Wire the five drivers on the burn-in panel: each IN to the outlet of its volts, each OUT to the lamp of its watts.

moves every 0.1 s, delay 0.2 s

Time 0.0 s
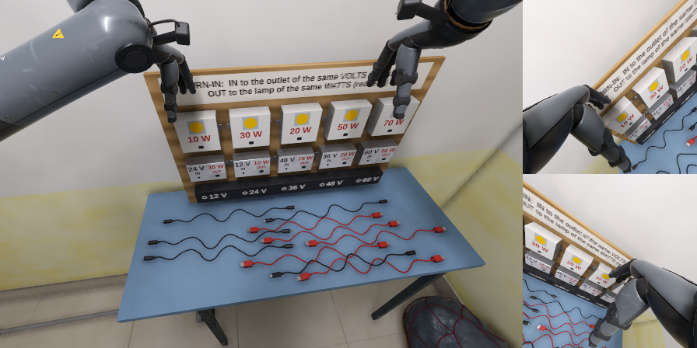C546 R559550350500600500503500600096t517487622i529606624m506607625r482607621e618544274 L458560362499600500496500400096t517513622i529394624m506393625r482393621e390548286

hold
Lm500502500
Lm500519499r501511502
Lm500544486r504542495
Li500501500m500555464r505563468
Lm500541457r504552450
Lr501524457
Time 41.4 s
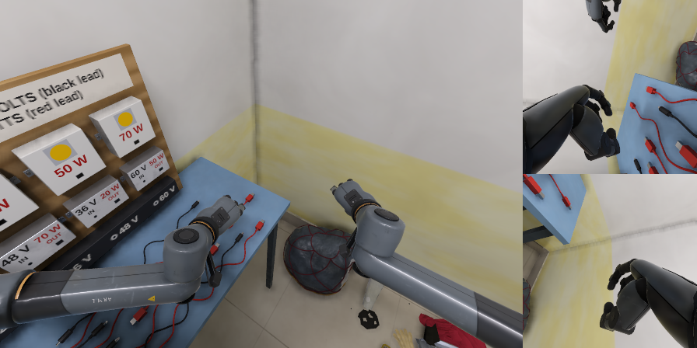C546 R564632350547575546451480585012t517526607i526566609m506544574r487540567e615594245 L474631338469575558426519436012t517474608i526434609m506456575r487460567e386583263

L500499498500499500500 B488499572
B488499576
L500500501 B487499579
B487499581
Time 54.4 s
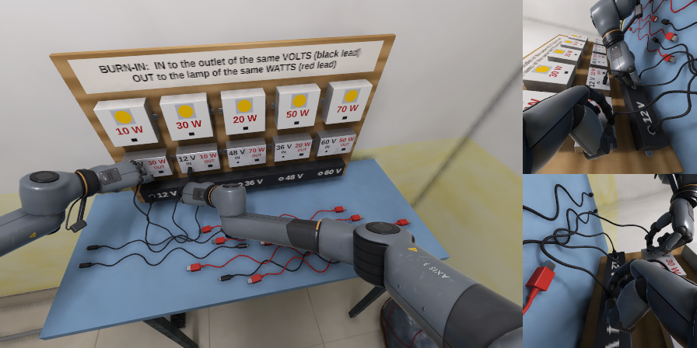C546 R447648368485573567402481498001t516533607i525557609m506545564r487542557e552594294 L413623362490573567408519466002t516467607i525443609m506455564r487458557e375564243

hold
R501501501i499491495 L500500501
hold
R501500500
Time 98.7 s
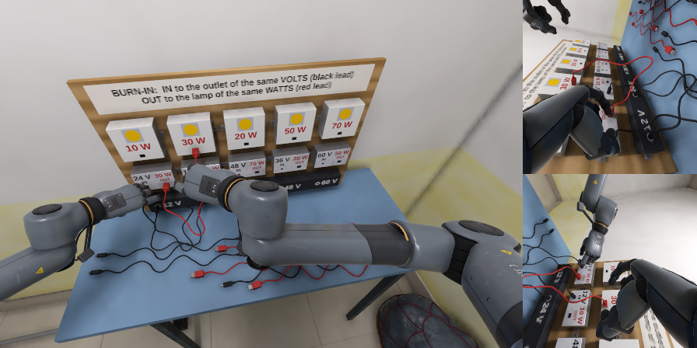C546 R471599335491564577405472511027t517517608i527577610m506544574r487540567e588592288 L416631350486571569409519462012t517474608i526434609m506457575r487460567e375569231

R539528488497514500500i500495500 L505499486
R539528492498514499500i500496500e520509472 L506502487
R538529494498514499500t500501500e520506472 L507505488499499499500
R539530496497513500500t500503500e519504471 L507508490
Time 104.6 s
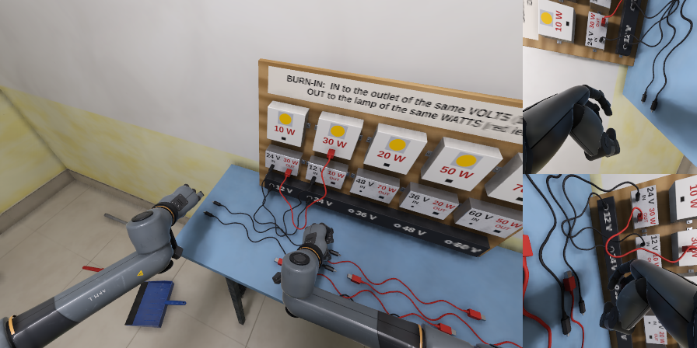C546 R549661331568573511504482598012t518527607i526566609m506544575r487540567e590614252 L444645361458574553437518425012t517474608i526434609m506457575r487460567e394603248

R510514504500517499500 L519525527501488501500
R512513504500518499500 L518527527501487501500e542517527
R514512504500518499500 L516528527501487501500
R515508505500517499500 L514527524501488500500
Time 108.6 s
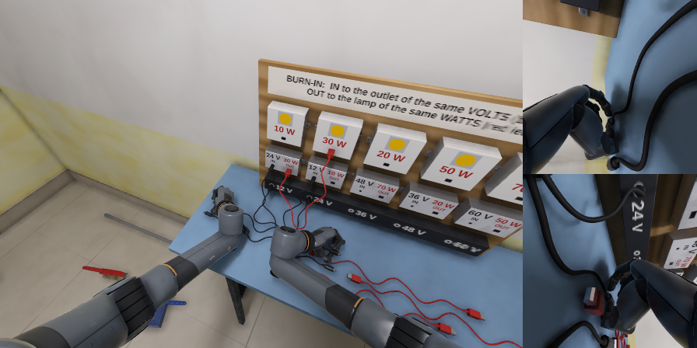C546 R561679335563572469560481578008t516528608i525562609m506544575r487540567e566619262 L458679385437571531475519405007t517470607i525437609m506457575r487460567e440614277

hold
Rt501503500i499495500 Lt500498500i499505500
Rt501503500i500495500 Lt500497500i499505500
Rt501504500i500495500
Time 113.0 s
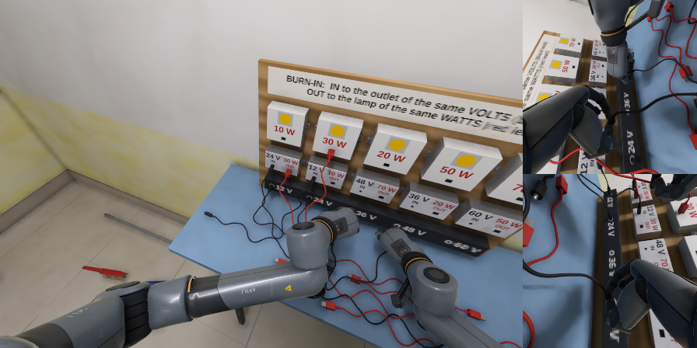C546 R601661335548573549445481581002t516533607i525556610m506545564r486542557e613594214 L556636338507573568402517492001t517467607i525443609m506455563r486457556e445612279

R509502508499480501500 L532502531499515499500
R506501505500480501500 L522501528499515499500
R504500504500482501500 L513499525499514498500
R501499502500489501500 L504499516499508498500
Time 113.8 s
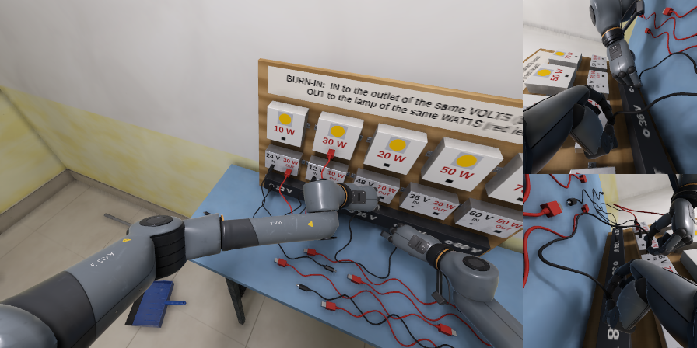C546 R605662339525573563418481554002t516533607i525556610m506545564r486542557e611599216 L573637353528574562404519521001t517467607i525443609m506455563r486457556e456594297

Li500504497
Rm500499502 Lm500500502r500501502
L499500501
hold
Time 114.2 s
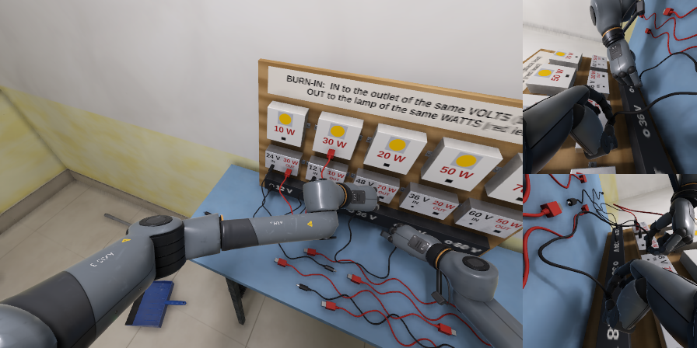C546 R605662339525573563418481554001t516532608i525556610m506544565r487542558e611599216 L573637354528574562404519521002t517467607i525443609m506455564r486457557e455594297

hold
hold
hold
hold
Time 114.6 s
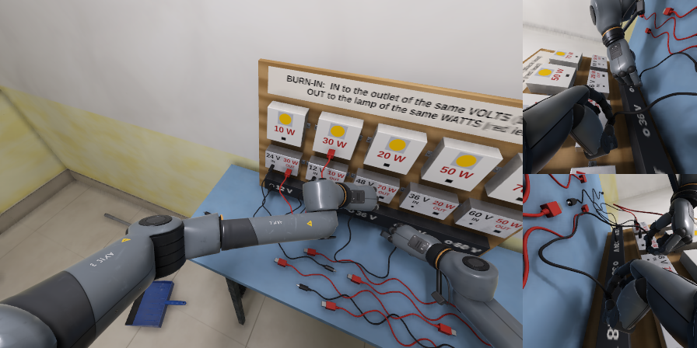C546 R605662339525573563418481554001t516532608i525556610m506544566r487542558e611599216 L573637354528574562404519521002t517467607i525442609m506455565r487458558e455594297

R505501508499500500500t502506498i500493496r500500501 L505499507500501501500t502495499i500506497
R509502515499501501500t502509496i499490494 L509499514t502492497i499509495
R508501513499501501500t502510495i499489493m500501499r500500499 L507499512t502491496i499510494m500500499r500499499
Rt502509496i499490494m500501498 Lt501492497i499509495
Lt502492497m500500498
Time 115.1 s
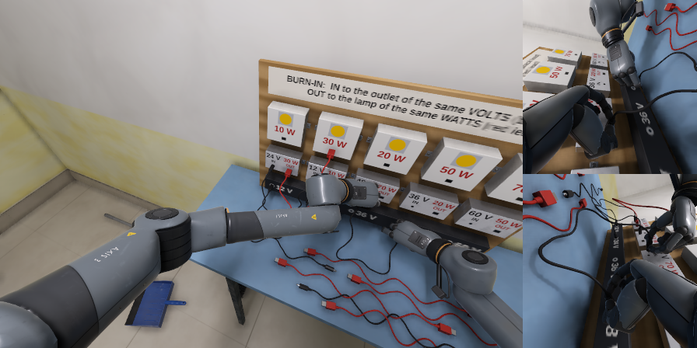C546 R607663344525574562419481555001t516533607i525556610m506544566r487542558e611599221 L576637358528574561404518522001t517467607i525443609m506455565r487458558e459590299

L498499498501500500500r500500499
hold
L500500500
hold
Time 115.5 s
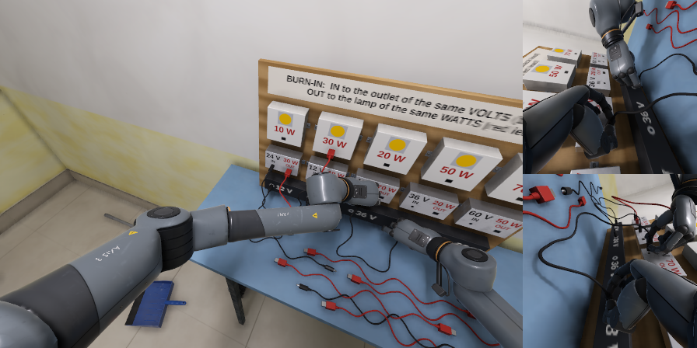C546 R608662344525574562419481555001t516533607i525556610m506545564r487542557e612599221 L576637358528573562404518522001t517467607i525443609m506455563r486457557e460590300

hold
hold
R499500499
hold
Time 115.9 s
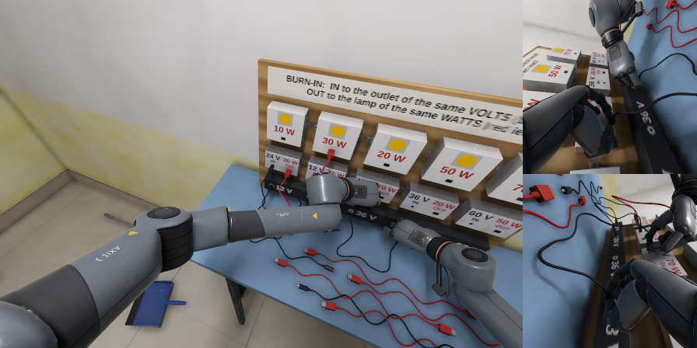C546 R607663344525574562419481555001t516533607i525556610m506545564r487542557e612599221 L576637358528574562404518522001t517467607i525443609m506455563r486457557e459590299

R500501500
hold
hold
hold
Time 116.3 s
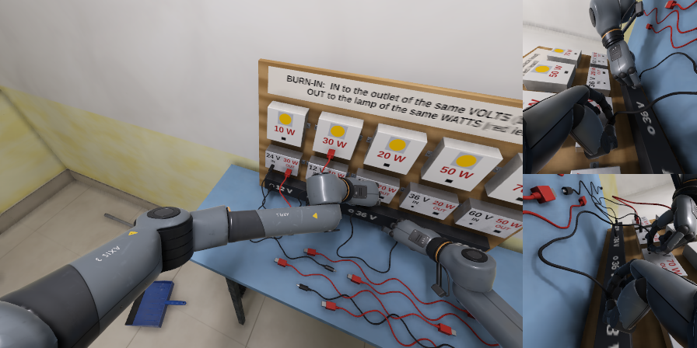C546 R608663344525574562419481555001t516533607i525556610m506545564r487542557e612599221 L576637358528574562404518522001t517467607i525443609m506455563r486457557e459590299

hold
R500499501 L500499501
R501498503500501500500 L501499503499500500500
R501499504 L501500504501500499500
R501500504 L501500504503500499500
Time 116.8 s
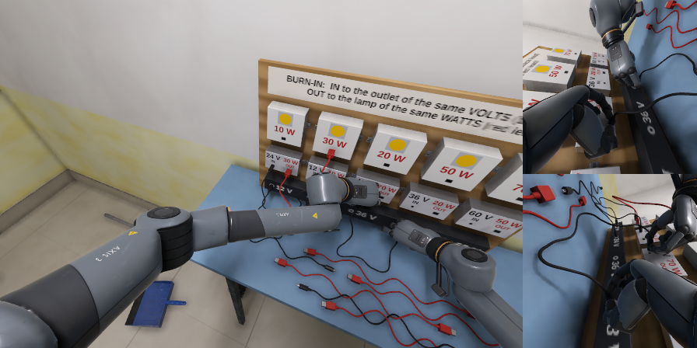C546 R608663344525574562419481556001t516533607i525556610m506545564r487542557e612599222 L576636358528574562404518522001t517467607i525443609m506455563r486457557e460590300

R502500505t503510496i499489493r500501499 L501500504504500499500
R502499505 L501500505503500498500t502491497i499510494
Rt504512495i499487491 L501501505502500499500t502489496i499512493
Rt504514494i499486490 L501501504t502487494i499513491
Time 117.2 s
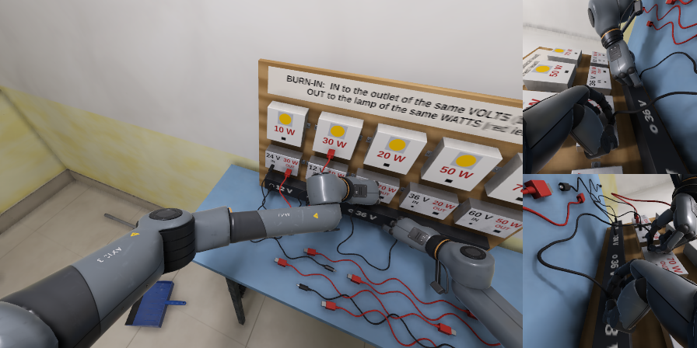C546 R608663346525575562419481556001t516533607i525556610m506545564r486543556e612599224 L577636360529571564404518523001t517467607i525443609m506455563r486457557e461592299

Rt504515493i499484489 Lt502485493i499515490
Rt504517492i499483488 Lt503483492i499516489
Rt505519490i499481486 Lt503481491i499518488
hold
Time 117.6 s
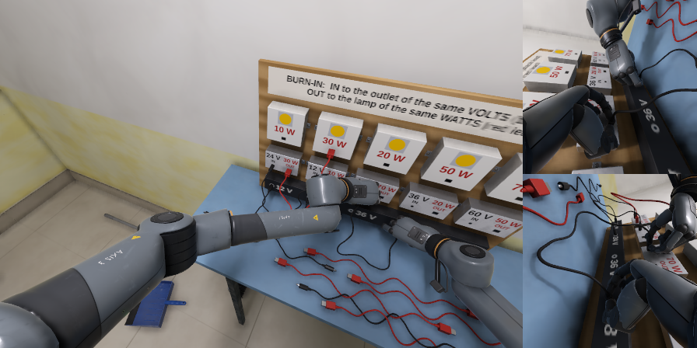C546 R608662346525575562419481556001t516533607i525556610m506545564r486543556e612599224 L577636360529570565404519523001t517467607i525443609m506455563r486457557e461592298

hold
R503501504 L501501505501500499500
R504501505 L501501506502500499500
R504501507 L502501507
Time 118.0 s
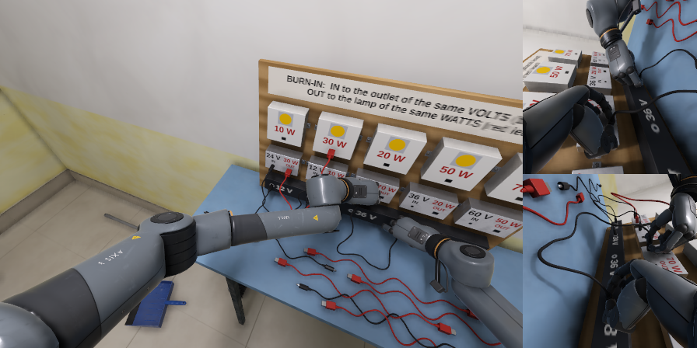C546 R608662346525575562419481556001t516533607i525556610m506545564r486543556e612599224 L577636360530570565405519523001t517467607i525443609m506455563r486457557e461592298

R504501507 L502501508
R505501508 L502501509
R505501508 L502501509
R505501509 L503501510
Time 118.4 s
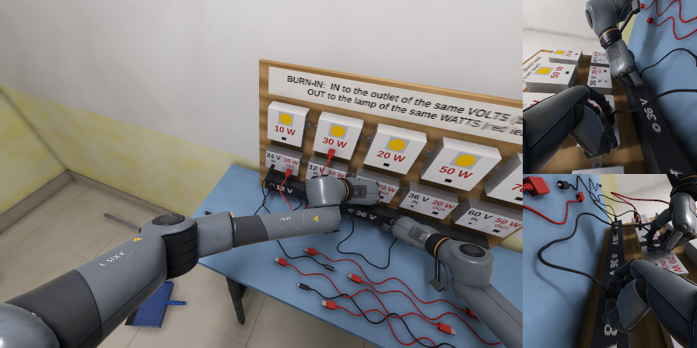C546 R609663347525575562419481556001t516533607i525556610m506545564r486543556e612600225 L577636361530568566405519524001t517467607i525443609m506455563r486457557e462592298

R506501509 L503502510
R506501510 L503502510
R506501511 L503502511
L503502511
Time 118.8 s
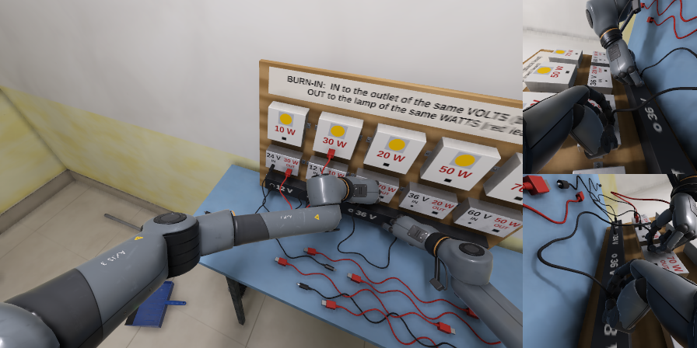C546 R609663348525575562419481556001t516533607i525556610m506545564r486543556e613600227 L578636362530568567405519524001t517467608i525443609m506455563r486457557e463592299

R506501509
L502502511
L503502511499499500500
R505501509
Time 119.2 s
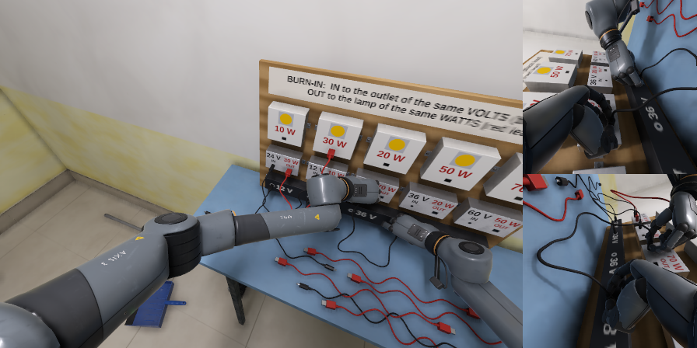C546 R609663349525575562419481556001t517533607i525556610m506545564r486543556e613600227 L578636363531567567405519524001t517467608i525443609m506455563r486458556e464592299

hold
L502502511
hold
hold
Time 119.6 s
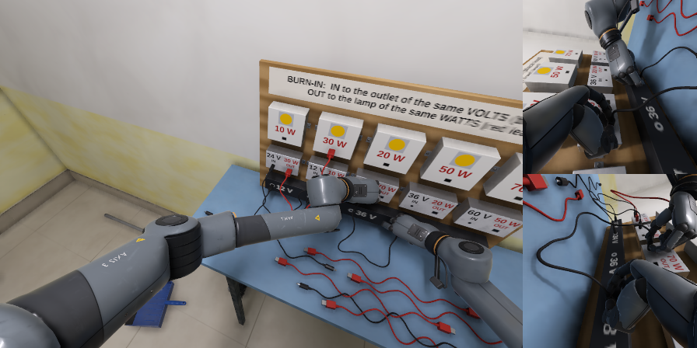C546 R609663349525575562419481556001t517533607i525556610m506545564r486543556e613600228 L578636363531567568405519524001t517467608i525443609m506455563r486458556e464593298

R504501505t503514494i499485490 L502502507499500500500t502485493i499513492
R502501502500500500500t501505498i500494497 L501501503500500500500t501495498i500505498
R501501501t500499500i500501500 L501500501t500501500i500499500
R501501500t500498500 L500500500t500502500
Rt500498500i500503500 L499501498498500501500t500502500i500498500
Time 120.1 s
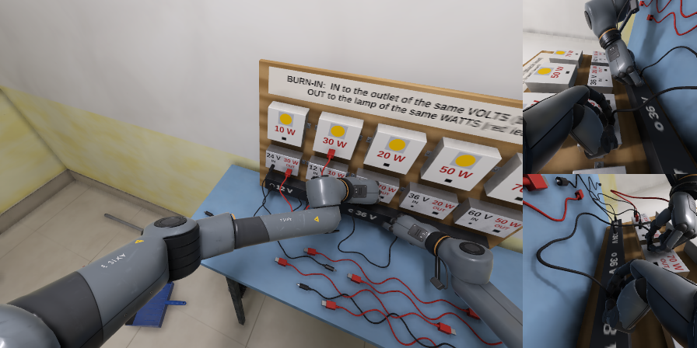C546 R609663347525575562419481556002t516532607i525556610m506545564r486543556e612600225 L578636361531566568405520524001t517467608i525443609m506455563r486457556e462594296

R500501501t500497500i500503500 L498501496498499501500t500503500i500497500
Rt501494500i501507499m500500502r500499502 L498501494497499501500t500505500i501493500m500500502r500501501
Rt501494501i501508499m500499505r500498505 L497501493497499501500m500500506r500501505
Rt501497500i501505499m500498507r500497506 L497501493498499501500t500501500r500501505
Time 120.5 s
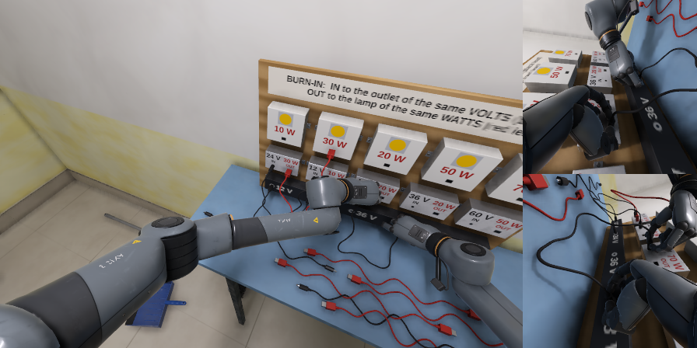C546 R609663347525575562419481556006t516529607i525559610m506545564r486543556e612600224 L577636359530568567405519523006t517470608i525440609m506455563r486457557e461594296

Rt500501500m500499507r500498507 L497502494498499501500m500500506r500501505
Rm500500506r500499505 L498501496m500500505r500501505
Rt500502500r500500504 L499500498499500500500m500501505r500501505
hold
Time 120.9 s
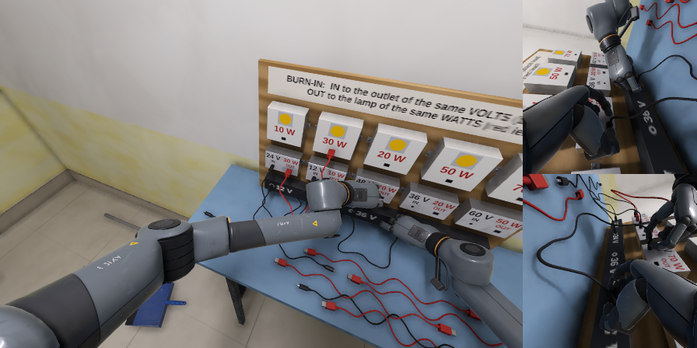C546 R609663347525575562419481556012t517526607i526566609m506543572r487540564e612600225 L576637357528570565404518521011t517473608i526435609m506456570r487459562e459595296

Lm500500502
L500500500
hold
R500499500
R499499499
R499499499
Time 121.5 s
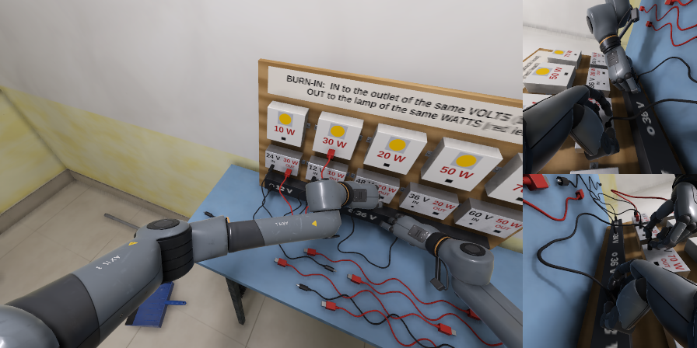C546 R609663347525575562419481556011t517527607i526566609m506544574r487540566e612599224 L576637357528571565404519521010t517472608i526435609m506456575r487460567e459595296

hold
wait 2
Lt500495500i499505500
hold
Li499506500
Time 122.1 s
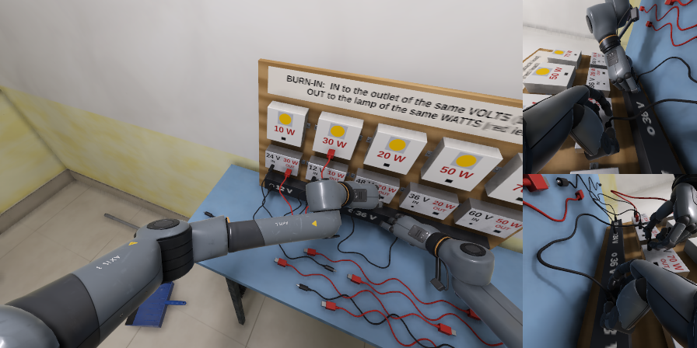C546 R609663347525575562419481556011t517527607i526566609m506544574r487540566e612599224 L576637357528571565404519521009t517471608i526436609m506456575r487460567e459595296

Li499506500
Li499506500
Lt500498500i499506500
Lt500497500i499506499
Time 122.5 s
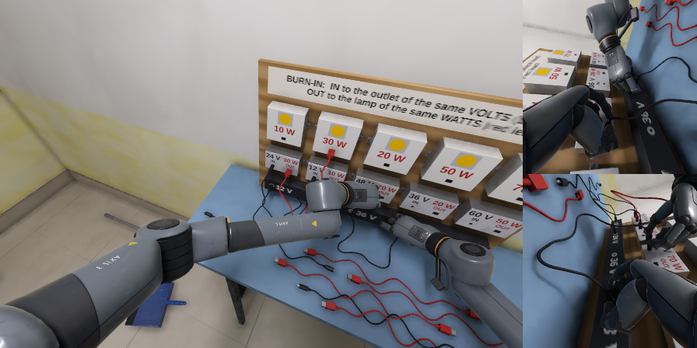C546 R609663347525575562419481556011t517527607i526566609m506544574r487540566e612599224 L576637357528571565404519521001t517467608i525444610m506456575r487460567e459595296

Lt500499500
Lt501495498i500505497m500500499r500500499
Lt501490495i499509494m500500497r500500497
Lt502486493i499512492
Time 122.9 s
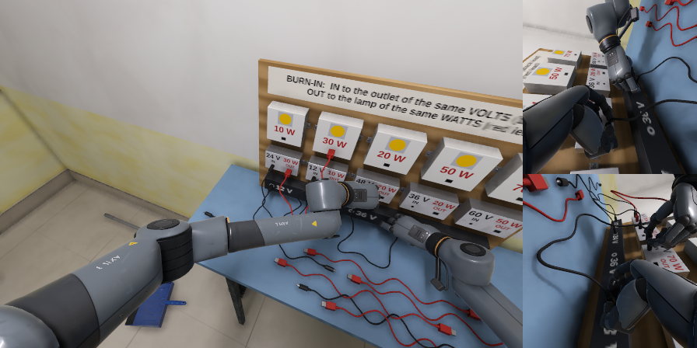C546 R609663347525575562419481556011t517527607i526566609m506544574r487540566e612599224 L576637357528571565404519521000t517467608i524448609m506456575r487460566e459595296

Lm500500497r500500497
Lt503486493m500500497r500500497
Li499511493m500500497r500500497
L502499499m500500497r500500497
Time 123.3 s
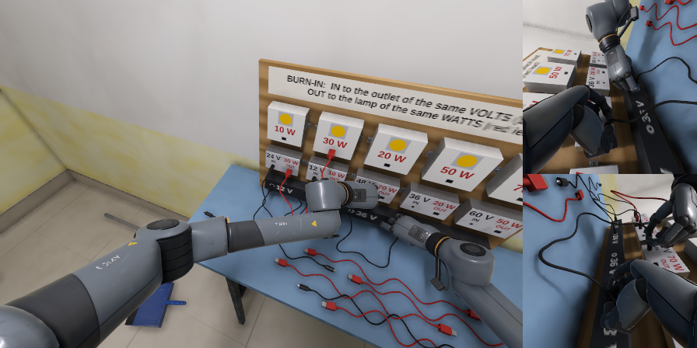C546 R609663347525575562419481556011t517527607i526566609m506544574r487540566e612599224 L575637357528571565404519521000t516466608i524450608m506456571r487460563e459595296

L503499500m500500497r500500497
hold
Lt503485493m500500497r500499498
hold
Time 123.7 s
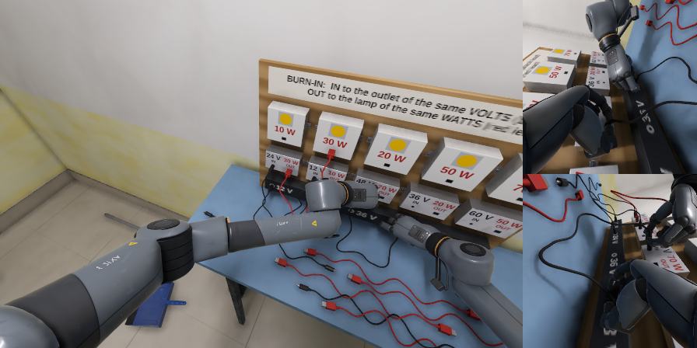C546 R609662347525575562419481556011t517527607i526566609m506544574r487540566e612599224 L575637357528571565404519521000t516467608i524450608m506456567r487459558e460595296

hold
L505499501i499511493m500499498r500499499
L507499503
L507500504
L506501507
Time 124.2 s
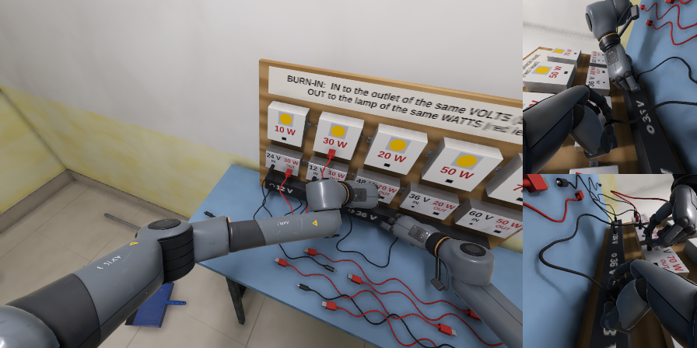C546 R609662347525574562419481556011t517527607i526566609m506544574r487540566e613599224 L576637358528571565404519520000t517468609i524451608m506455564r487458557e461594296

L506501509
L506501510
L506502511
L506502511
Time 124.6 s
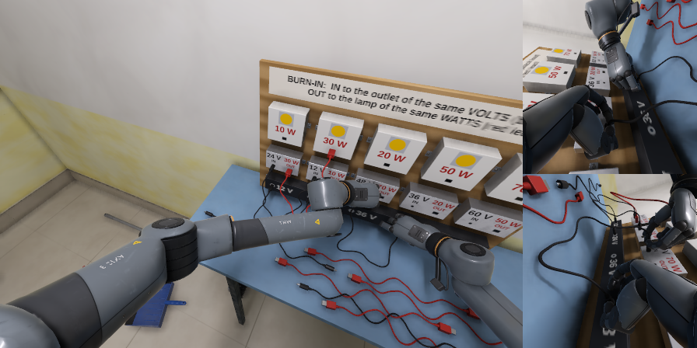C546 R609662348525574562419481556011t517527607i526566609m506544574r487540566e613599226 L577637359528571565404519520000t517469609i524452607m506455564r487458557e463594297

hold
hold
R502502502t500499500i500501500 L503501507t502484493i500506496m500500501
R501501500 L502501503t501492496i500497500m500501505r500501504
